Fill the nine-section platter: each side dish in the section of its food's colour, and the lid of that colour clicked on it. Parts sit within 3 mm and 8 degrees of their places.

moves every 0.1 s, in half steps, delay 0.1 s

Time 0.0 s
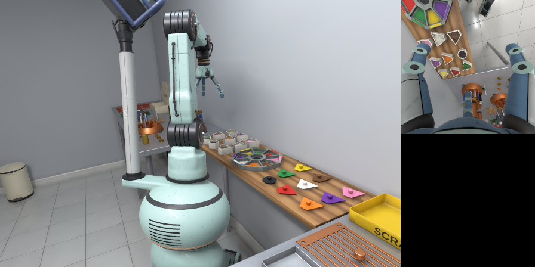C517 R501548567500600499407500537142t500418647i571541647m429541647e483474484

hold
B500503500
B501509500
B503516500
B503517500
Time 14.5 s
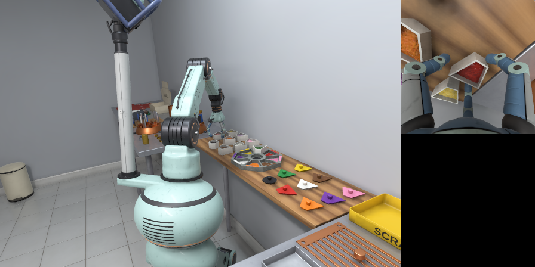C517 R516619625500600500455500589076t500454647i540523647m460523646e495514553

Rt500512500i490494500m510494500
Rt500512500i501500500m499500500
Rt500512500m499502500
Rt500512500i501502499
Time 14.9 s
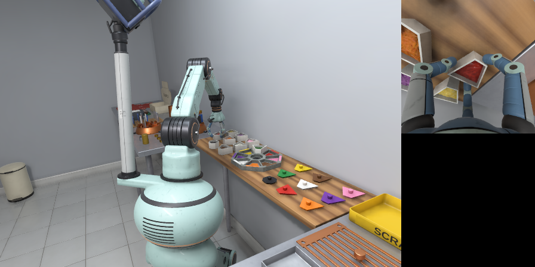C517 R516619625500600500455500589059t500471647i537520647m464520647e495514553

Rt500501499i496499499m503499499
Rt500500498i491496498m508496498
Rt500503497i487493497m513493497
Rt500506497i485492496m515493496
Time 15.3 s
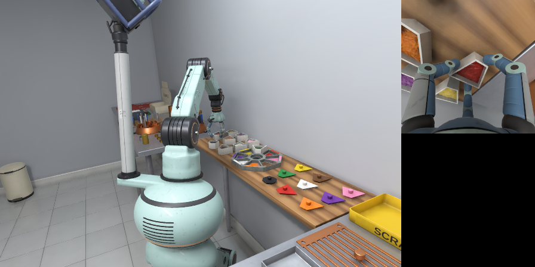C517 R516619625500600500455500589054t500474645i535519646m465519646e495514553

Ri486494497m514494497
hold
Ri486496497
Rt500504499
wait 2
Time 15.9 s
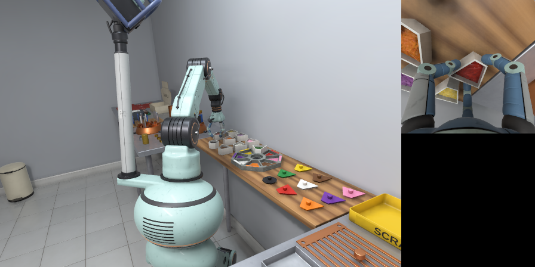C517 R516619625500600500455500589052t500476645i534517646m465518646e495514553

R500490500
R500476498
R508452487i486497497
R520438471
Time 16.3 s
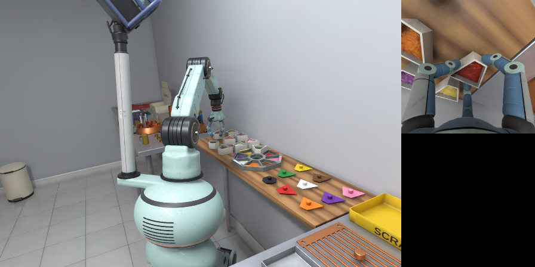C517 R516617625500600500455500589052t500475645i534517646m465518646e495513552

R541444439
R559464413
R569482399500502500500i486496497
R572494391
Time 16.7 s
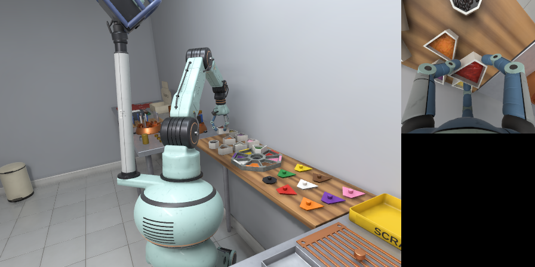C517 R524606613500600500455500589052t500475645i534517646m465517646e497502542

R570500391m515495497
R570500393
R569500395498502500500
R572500391
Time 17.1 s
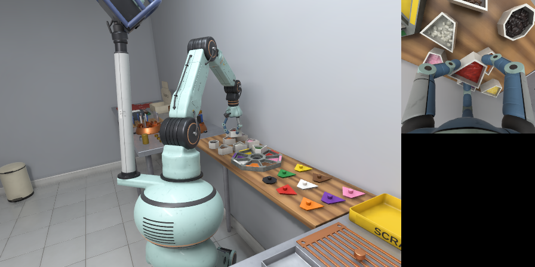C517 R541605586500600501456499590052t500475645i534517646m465517646e502492526

R572498393
R572500393
R572500391
R572500391498502500500m515496497
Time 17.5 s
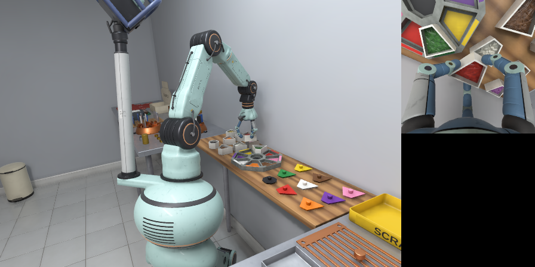C517 R555605566499600501457499590052t500475645i534517646m465517646e505489519

R569500397
R562500406m515496496
R544500433
R525500463
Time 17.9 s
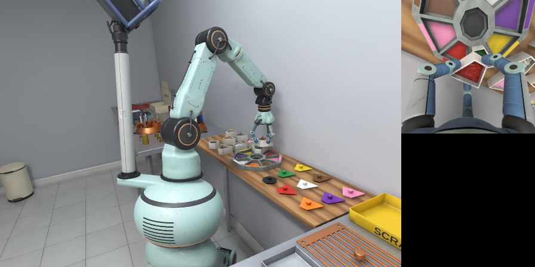C517 R569605543499600501457499591052t500476645i534517646m465518647e511488512

R512506486i485497497
R503512496
hold
hold
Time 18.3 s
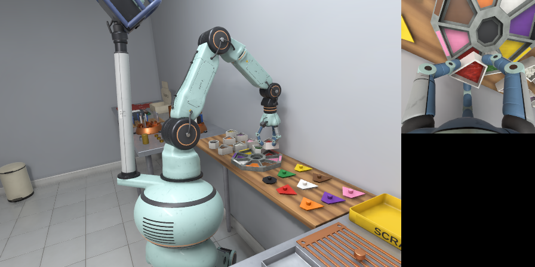C517 R573607538499600501457499591052t500476645i534518646m465518646e513488511

hold
R500504502
R501510504
R500516502
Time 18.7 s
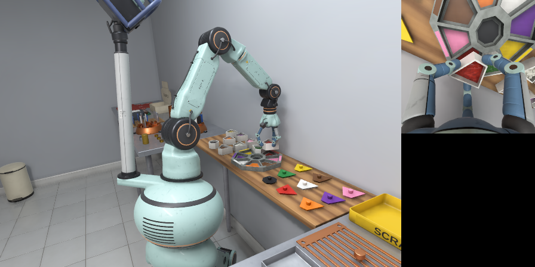C517 R573608538499600500457500591052t500476645i534518646m465518646e513489512

R500522500
R500524500
R500526500i485497496
R500526500
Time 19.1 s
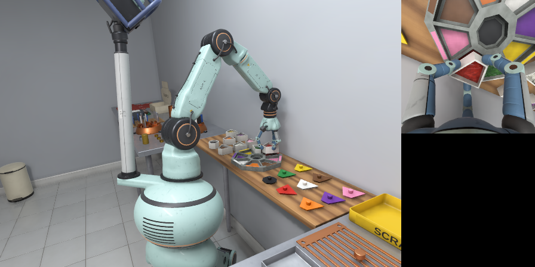C517 R573612538499600500457500590052t500476645i534518646m465518646e515490513

R500524500
R500518500
R500510500
hold
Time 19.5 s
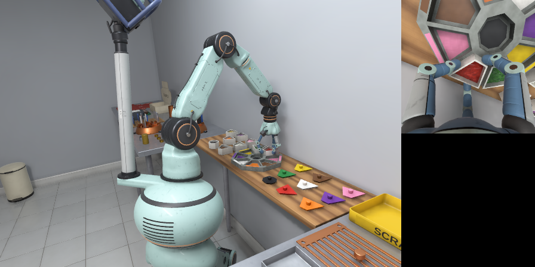C517 R573617538499600500457499590052t500476645i534518646m465518646e518493514

R500502500
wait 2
R500500500t500503499i489497498m511497498
Rt500501500i496499500m504499500
Rt500499500i501501500m499500500
Rt500497500i503502500m497501500
Rt500495500i504503500m496503500
Rt500480501i511508500m489508500
Rt500481501i508506500m493507500
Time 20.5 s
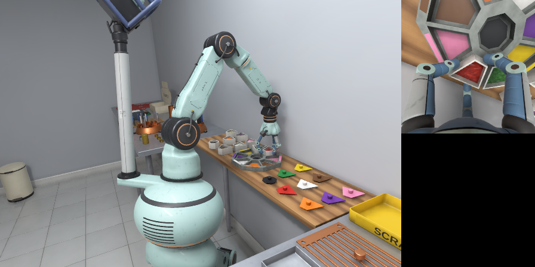C517 R573617538499600500457499591058t500473645i537519646m462519646e518493514

Ri502503500m498503500
Ri498499500m503499500
R500496500t500495500i500501500m501500500
R500488500i501501500
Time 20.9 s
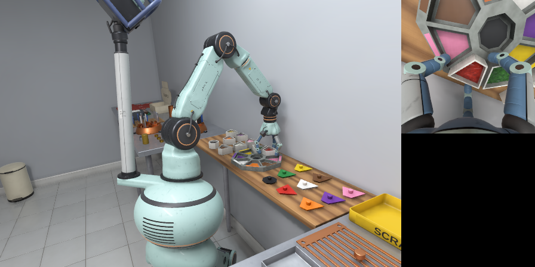C517 R573617538499600500457499591080t500454646i543524647m457524647e518493514

R500476500t500500501i499500500m501500500
R500466500t500506500i494497500m505497500
R500462502t500503500i497498500m503498500
R496474514500498500500t500503500i495497500m505497500
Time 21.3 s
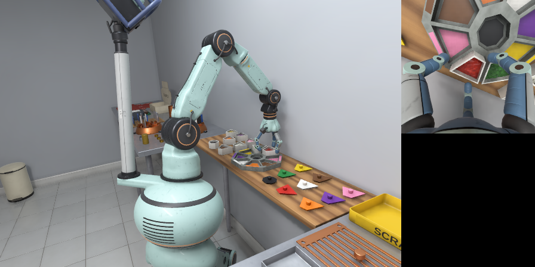C517 R573613538500600500458499591079t500453647i541524647m458524647e516491513

R490492529500494500500t500499500i500499500m501500500
R479500566500486500500i501500500
R468500600500480500500i501501500m499501500
R461502618500476500500
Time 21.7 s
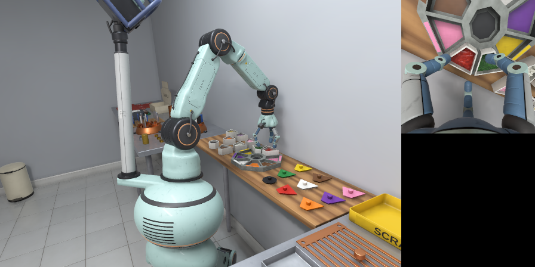C517 R570609549500600500451500587074t500455646i539522647m462522647e512491517

R461502622500474500500
R461500616500476500500
R465500604502478500500
R479506566502486500500
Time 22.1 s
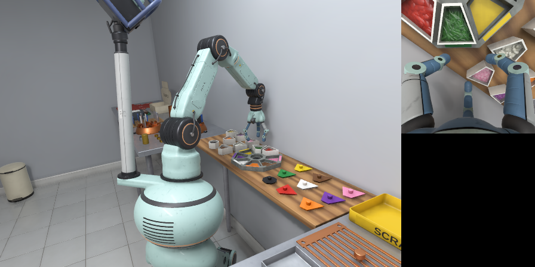C517 R562609571500600499437501578075t500454646i539523647m461523647e511495525

R490510531
R497506510502498500500
hold
hold
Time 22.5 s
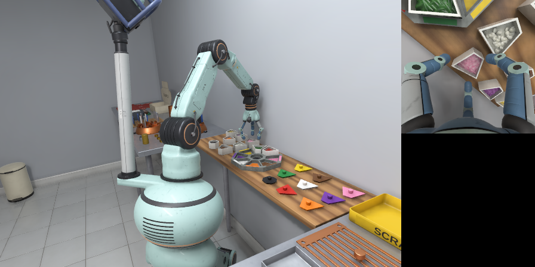C517 R559610581500600500432500573075t500454646i539523647m461523647e511498529

hold
R502508498
R502516498
R500528498
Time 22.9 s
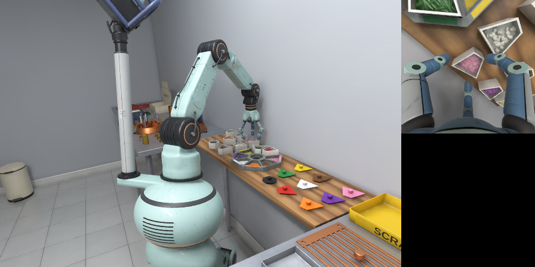C517 R559611581500600500432500573075t500454646i539523647m461523647e511498530

R500538500t500501500i499499500m501499500
R500534500t500504499i495497499m505497499
R500520500t500501500i500499500m501500500
R498510498t500504500i495497499m505497499
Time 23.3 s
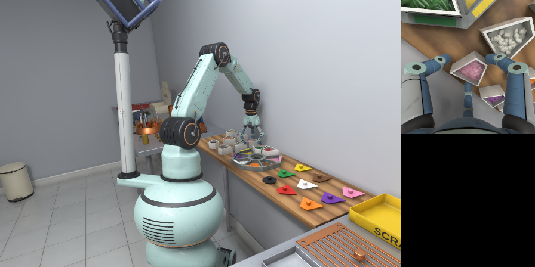C517 R560618581500600500432500573070t500456646i537521646m463521646e514501532

Rt500500501i501501501m499501501
hold
Rt500505500i501501500m499500500
Rt500512500
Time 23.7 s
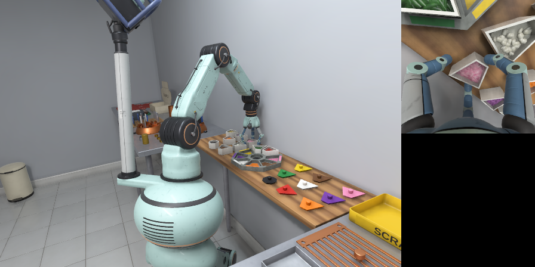C517 R559619580500600500432500573070t500457647i537521647m463522647e514501532

Rt500512500
Rt500512500
Rt500512500
Rt500502499i498499500m502499500
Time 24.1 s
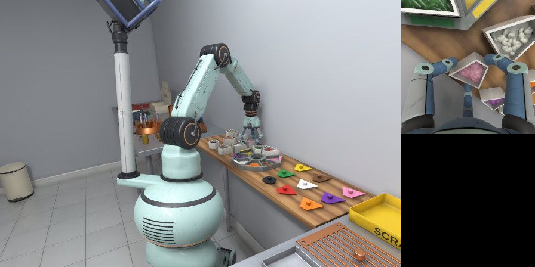C517 R559619580500600500432500573061t500470647i537521646m463521646e514501532

Rt500503498i492495499m509496499
Rt500505500i496498500m504498500
Rt500503500i501501500m500501500
Rt500499500i497500500m503499500
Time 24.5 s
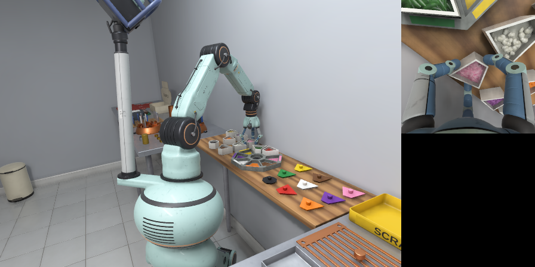C517 R559619580500600500432500573054t500477646i536520646m465520647e514501532

Rt500501498i491495498m509495498
Rt500505497i487493497m513492497
Rt500507497i486493497m514493496
Rm514494497
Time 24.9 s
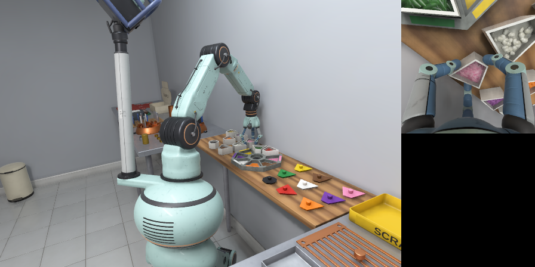C517 R559619580500600500432500573052t500476645i535518646m465518646e514501532

Ri487495497
hold
hold
R500490500
R500476500
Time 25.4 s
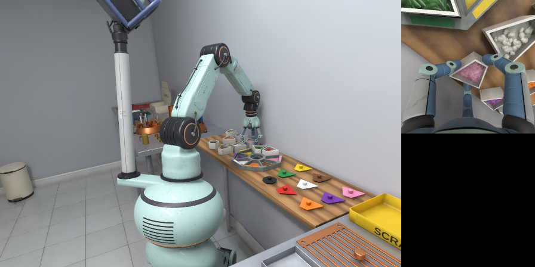C517 R559618580500600500432500573051t500477645i535518646m466518646e513501532

R501454494500504500500
R505438480500512500500
R511444447500530500500
R520464414500548500500
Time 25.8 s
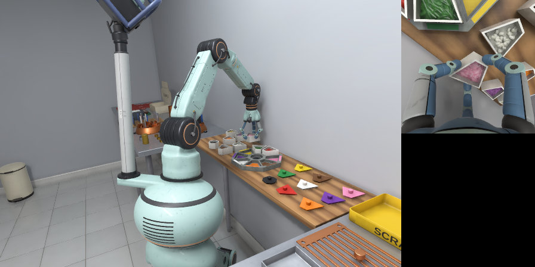C517 R560608577500600501437500578051t500477645i535518646m466518646e511497528

R526484389500560500500
R527494377500566502500
R528498371498570502500i486496497m514495497
R528500375498570500500
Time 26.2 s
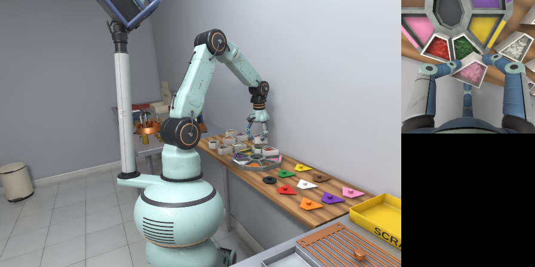C517 R566605549500600501485499599051t500477645i535518646m466518646e509488514

R527500377498568500500
R524500388498562500500
R518500418498544500500
R511502453498526500500
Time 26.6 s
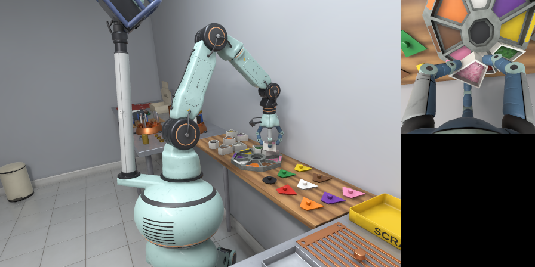C517 R571605526500600500530499595051t500477645i534518646m465518646e509485506

R504508482
R503512496500502500500
R502508500500500500500
R500502500
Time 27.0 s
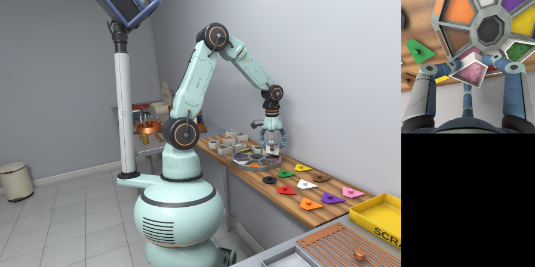C517 R572607523500600500535500594051t500477645i534518646m465518646e511486506

hold
hold
R500502502
R497508504
R497516504
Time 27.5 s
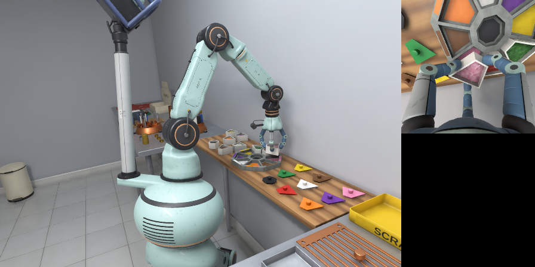C517 R571608524500600500535500594051t500477645i534518646m465518646e511486506

R500522502
R500526500
R500526500
R500524500
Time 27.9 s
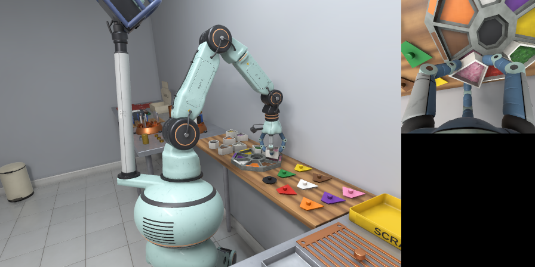C517 R571613524500600500535500594051t500477645i534518646m465518646e513487507

R498524500
R498518500
R500510500t500505499i486497497m515495496
R500504500
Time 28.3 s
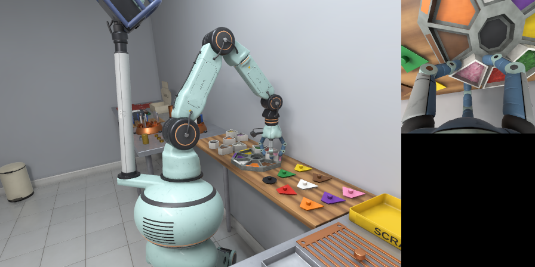C517 R571617524500600500534500594051t500477645i534518646m465518646e516489509

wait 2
Rt500504499i489497498m511497498
R500498500t500501499i496499499m504499499
Rt500499500i501501500m499500500
Rt500497500i503502500m498501500
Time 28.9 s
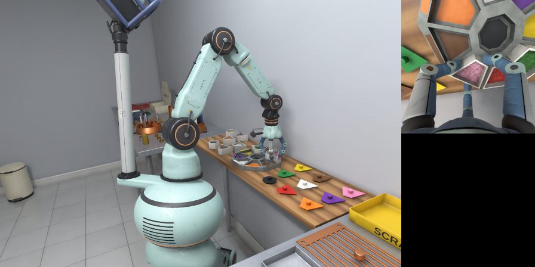C517 R571617524500600500534500594053t500477646i535519646m465519646e516489509

Rt500495500i504502500m496502500
Rt500477501i512508500m488508500
Rt500479501i509506500m490507500
Ri504503500m496504500
Ri497499500m504499500
